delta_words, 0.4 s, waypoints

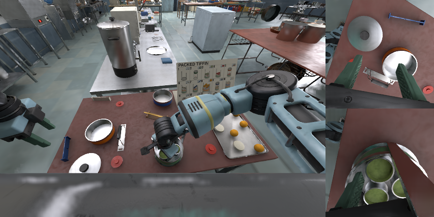R 8 529 185, 0 100 0, -67 0 74, 58. L -400 342 180, 0 100 1, -38 -1 92, 60. Base. Head 0 49. Camera 589, 0 75 66, 100 0 0

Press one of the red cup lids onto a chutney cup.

R right 9 up 88 near 2 cw 1 E500500
